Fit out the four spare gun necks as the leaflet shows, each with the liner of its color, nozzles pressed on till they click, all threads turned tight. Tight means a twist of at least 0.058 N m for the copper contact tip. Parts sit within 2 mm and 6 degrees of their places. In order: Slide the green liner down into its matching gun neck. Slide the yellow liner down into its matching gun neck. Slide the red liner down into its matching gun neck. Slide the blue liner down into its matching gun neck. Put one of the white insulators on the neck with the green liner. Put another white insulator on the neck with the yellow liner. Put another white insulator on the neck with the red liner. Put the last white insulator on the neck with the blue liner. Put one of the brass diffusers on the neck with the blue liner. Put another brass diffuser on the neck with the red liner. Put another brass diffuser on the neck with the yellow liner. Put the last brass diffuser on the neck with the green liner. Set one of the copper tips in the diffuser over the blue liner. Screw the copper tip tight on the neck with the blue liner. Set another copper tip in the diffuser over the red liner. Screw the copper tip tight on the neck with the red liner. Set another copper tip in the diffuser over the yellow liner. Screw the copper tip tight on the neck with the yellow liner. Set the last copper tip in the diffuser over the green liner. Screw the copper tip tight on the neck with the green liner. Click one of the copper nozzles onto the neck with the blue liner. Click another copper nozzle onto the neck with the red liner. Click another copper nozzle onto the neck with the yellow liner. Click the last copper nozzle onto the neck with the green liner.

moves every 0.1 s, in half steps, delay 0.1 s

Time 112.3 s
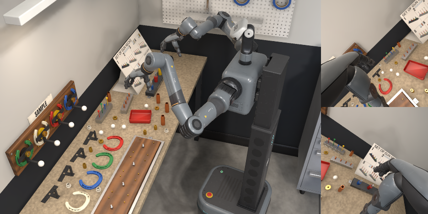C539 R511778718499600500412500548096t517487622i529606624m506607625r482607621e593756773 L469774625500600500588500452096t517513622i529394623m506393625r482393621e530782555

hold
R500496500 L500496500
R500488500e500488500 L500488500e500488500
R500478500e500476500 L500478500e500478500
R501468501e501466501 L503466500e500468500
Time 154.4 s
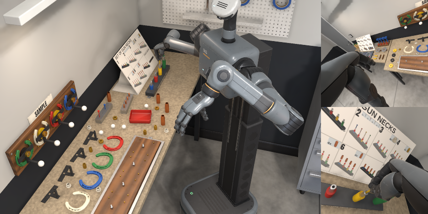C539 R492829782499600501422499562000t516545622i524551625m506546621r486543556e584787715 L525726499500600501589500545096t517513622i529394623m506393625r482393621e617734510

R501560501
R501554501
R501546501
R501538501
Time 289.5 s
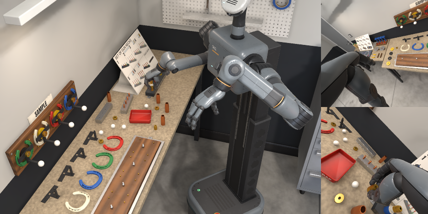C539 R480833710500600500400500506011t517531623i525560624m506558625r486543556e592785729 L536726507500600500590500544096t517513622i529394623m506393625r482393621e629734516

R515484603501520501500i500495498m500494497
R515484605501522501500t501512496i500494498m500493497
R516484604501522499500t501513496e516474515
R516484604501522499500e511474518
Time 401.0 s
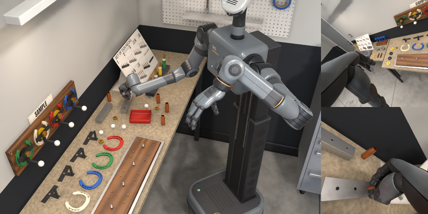C539 R439854711515598516428500570008t517534623i525559625m506558625r487541566e539800706 L536726507500600500590500544096t517513622i529394623m506393625r482393621e629734516

Rt500504500i500495500m500494500
Rt500502499i500499499m500499499
Rt501506498i500497498m500499498r500500498
Rt501508497i500496498m500499498r500500497
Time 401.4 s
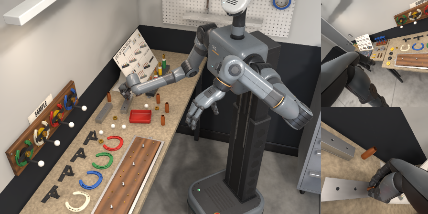C539 R439854711515598516428500570003t517536624i524557625m506553624r487541566e539800706 L536726507500600500590500544096t517513622i529394623m506393625r482393621e629734516

Rt501506498r500500497
Rt501506498i500495498m500498499r500500497
Rr500500497
R500496500r500500497
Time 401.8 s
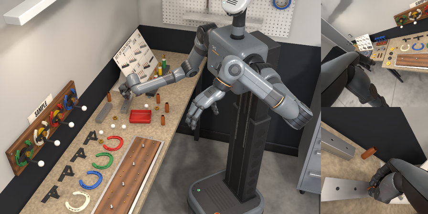C539 R439854711515598516428500570001t517538623i524557624m506553623r487541562e539800706 L536726507500600500590500544096t517513622i529394623m506393625r482393621e629734516

R501482501500494500500m500499500r500500497
R504464504500486500500
R511454512500476500500r500501498
R518448525499468501500
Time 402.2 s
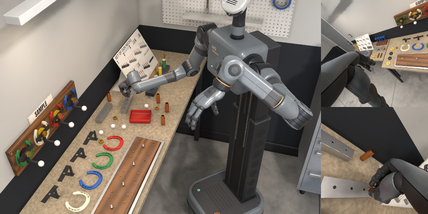C539 R440848712513598517423499564001t517538623i524557624m506553624r487541559e540799708 L536726507500600500590500544096t517513622i529394623m506393625r482393621e629734516

R529450540499464501500
R538450551500464500500t501507498m500498499r500501498
R545454557500464500500t501508498i499494498e569470573
R547458561499462501500t501509497i499493498m500497499r500501499
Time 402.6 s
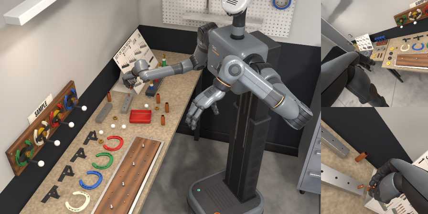C539 R447838721508598520409499541001t517538623i524557624m506553624r487542557e552797720 L536726507500600500590500544096t517513622i529394623m506393625r482393621e629734516

R547464561499464501500t501509497
R547466564500464500500i499492498
R549468566500464500500
R549470566499464501500t502509497
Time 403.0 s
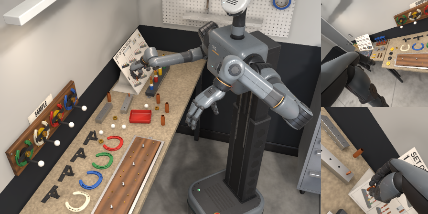C539 R457830735501598521401498514000t517538623i524557625m506552624r486543556e568788735 L536726507500600500590500544096t517513622i529394623m506393625r482393621e629734516

R549470566499464501500
R549470566500464500500
R549470566500464500500
R550472567499464499500e547430526
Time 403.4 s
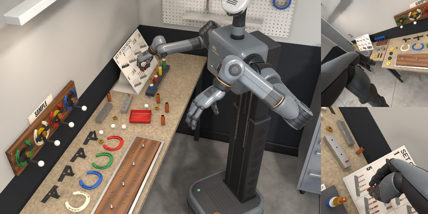C539 R466824748495598520401497490000t517538623i524557625m506552624r486543556e582772746 L536726507500600500590500544096t517513622i529394623m506393625r482393621e629734516

R550474567497464500500e540464504
R550474567497464500500e531494490
R550478567500462500500e518516484
R549482566500462500500e503530481
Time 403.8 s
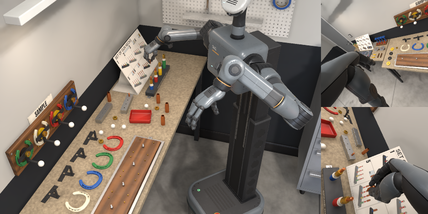C539 R478817764488598517408496461000t517538623i524557625m506552624r486543556e591763748 L536726507500600500590500544096t517513622i529394623m506393625r482393621e629734516

R547490561497462500500e493518493
R542498557497462497500e485498508
R535508551499462499500i499491496e478492515
R529516542499462499500
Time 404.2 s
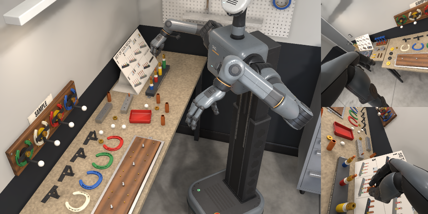C539 R488815777483598512423495436000t517538623i524557625m506552624r486543556e591766746 L536726507500600500590500544096t517513622i529394623m506393625r482393621e629734516

R523528531499464499500
R514538521497466500500
R506540508500476500500
R503534503501490499500t501506499i499493498m500501501
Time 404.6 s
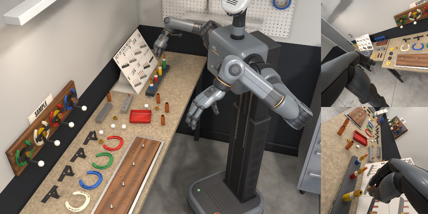C539 R492822783480598506442493419000t517538623i524556624m506552624r486543556e583766749 L536726507500600500590500544096t517513622i529394623m506393625r482393621e629734516

R501520501
R501506499500500500500
hold
hold
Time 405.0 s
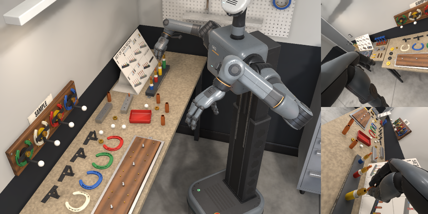C539 R492826783480598506444494417000t517538623i524557625m506553625r486543556e581767749 L536726507500600500590500544096t517513622i529394623m506393625r482393621e629734516

R497504503496500496500
R496508504491498495500
R497508503493498496500
R500508500
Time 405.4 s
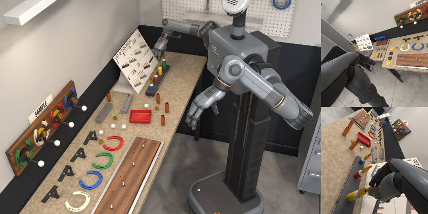C539 R492827784482598502445492417000t517538623i524557625m506553625r486543556e579767750 L536726507500600500590500544096t517513622i529394623m506393625r482393621e629734516

R501508499
R501508499
R500508500
R500510500
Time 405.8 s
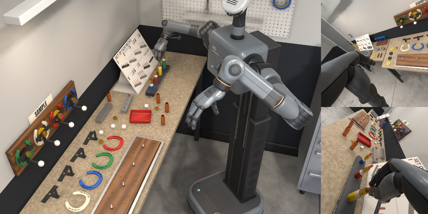C539 R492828783483598501445491417000t516538623i524556625m506553625r486543556e577768750 L536726507500600500590500544096t517513622i529394623m506393625r482393621e629734516

Rt502508497m500499499
Rt503509497i499492497m500498499
Rt503510497
Rt503510497
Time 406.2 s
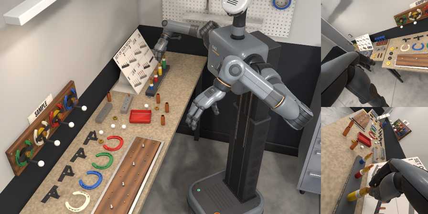C539 R492829783483598501445491417000t517538623i524556625m506553624r486543556e577768750 L536726506500600500590500544096t517513622i529394623m506393625r482393621e629734516

R500506500
R500500500
R500494500
R500488500
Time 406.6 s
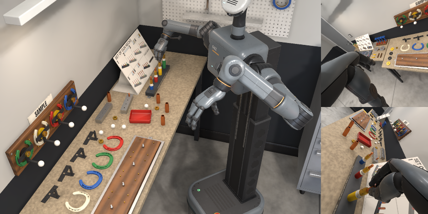C539 R492828783483598501445491417000t517538623i524556625m506553624r486543556e577768750 L536726507500600500590500544096t517513622i529394623m506393625r482393621e629734516

R500482500t502506498i499493498m500500499
R500484500
R500490500
R500500500
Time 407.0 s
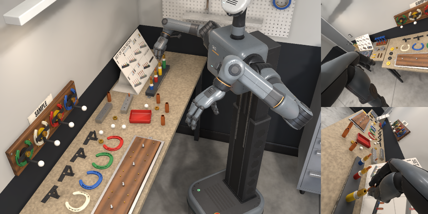C539 R492825783483599501445491417000t517538623i524556625m506553624r486543556e578767750 L536726507500600500590500544096t517513622i529394623m506393625r482393621e629734516

R500508500
hold
hold
R500500500
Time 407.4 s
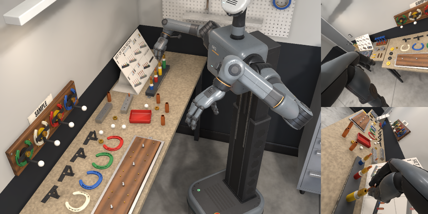C539 R492826783483599501445491417000t517538623i524556625m506553624r486543556e578767750 L536726507500600500590500544096t517513622i529394623m506393625r482393621e629734516

hold
R500500500497500500500
R500500503489500498500
R500500506483500495500
R499500504487500496500
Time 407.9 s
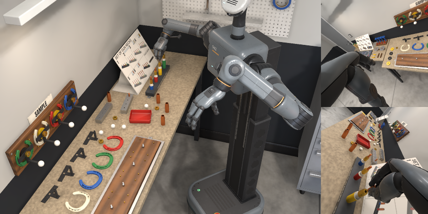C539 R492826783483599497445489417000t517538623i524556625m506553624r486543556e576767750 L536726506500600500590500544096t517513622i529394623m506393625r482393621e629734516

R499500501
R501500499499500499500
hold
hold
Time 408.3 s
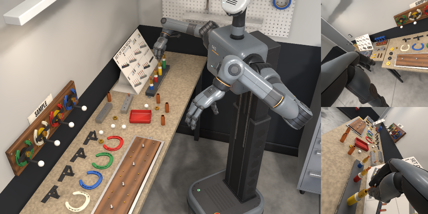C539 R492826784485599491444485418000t517538623i524556625m506553624r486543556e573767751 L536726507500600500590500544096t517513622i529394623m506393625r482393621e629734516

R500502500
R500508500501498499500
R500510500
R500506500500500500500
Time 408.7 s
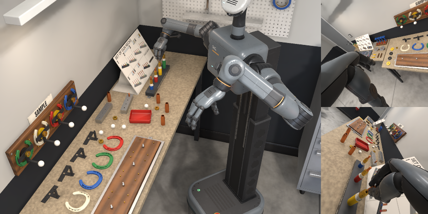C539 R492827784486599492445485418000t517538623i524556625m506553624r486543556e573767751 L536726507500600500590500544096t517513622i529394623m506393625r482393621e629734516

R501506499
R501506499
R500506500
R500506500
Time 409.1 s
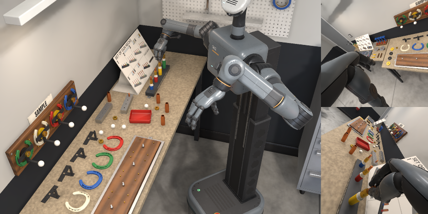C539 R492829783486599492445485418000t517538623i524556625m506553624r486543556e572768751 L536726507500600500590500544096t517513622i529394623m506393625r482393621e629734516

hold
R501504499t502509497i499493497m500500501
Rt502510497m500499501
Rt502511496m500499500
R501504499500504500500t503513495i499492496m500498499
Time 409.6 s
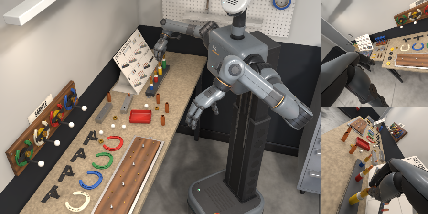C539 R492829784486599492445485418000t517538623i524555625m506553624r486543556e572768751 L536726507500600500590500544096t517513622i529394623m506393625r482393621e629734516

R500504497500526497500t503518493i499489495m500495498
R500502497503548494500t503519493i499488495m500495498e559502486
R500500494503558494500
R498500496503562494500t504518493
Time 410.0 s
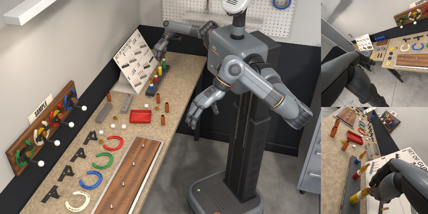C539 R493829784487599496427488433000t516539623i524556624m506552624r486543556e579768749 L536726507500600500590500544096t517513622i529394623m506393625r482393621e629734516

R498500496500562494500
R498500496500562494500
R497500497498562493500
R496498496498562493500e530524467
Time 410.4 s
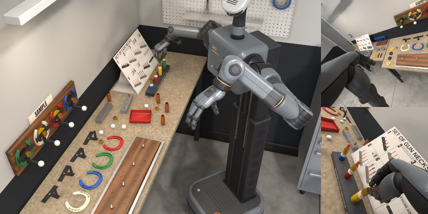C539 R493829783492600501404492474000t516539623i524556624m506551624r486543556e591769744 L536726507500600500590500544096t517513622i529394623m506393625r482393621e629734516

R497498497498562496500
R496498499498562496500e512538463
R496496499497562494500
R496496499496562496500
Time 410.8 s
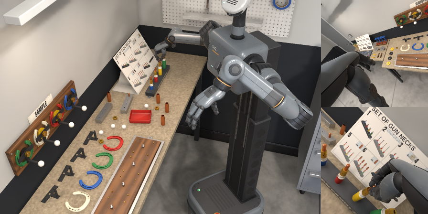C539 R493829783497600501402497519000t516539623i524555624m506551624r486543556e596774737 L536726507500600500590500544096t517513622i529394623m506393625r482393621e629734516

R496496499499562499500
R497496500500562500500
R497494500500560500500
R497494500501560499500
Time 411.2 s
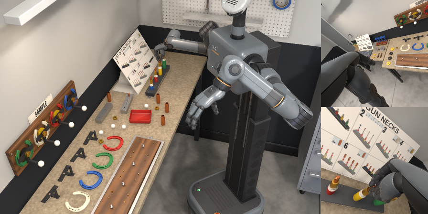C539 R492829783499600499421500561000t516539623i524555624m506551624r486543556e593784728 L536726507500600500590500544096t517513622i529394623m506393625r482393621e629734516

R497494500503562500500
R497494500501562501500
R497494500500562500500
R499494501501562499500
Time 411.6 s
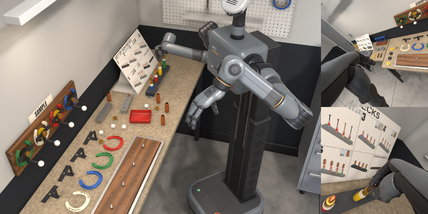C539 R492829782499600499456500590000t516539623i524555624m506551624r486543556e585794720 L536726507500600500590500544096t517513622i529394623m506393625r482393621e629734516

R499494501501562499500
R499494501500562500500t505519492i499486494
R499494501501562501500
R499494501501560499500
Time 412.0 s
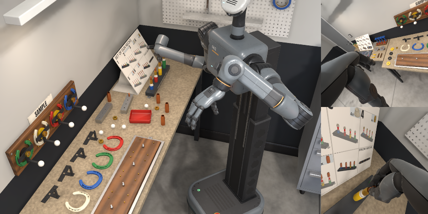C539 R492829782499600499501501600000t517539623i524555624m506551624r486543556e572799715 L536726507500600500590500544096t517513622i529394623m506393625r482393621e629734516

R499494501501560499500
R499494501500560500500t503515495i499490496m500497499
R499494501500552500500t501505499i500497499m500499500
R499494501500540500500t500499500i500501500m500501500e456494504
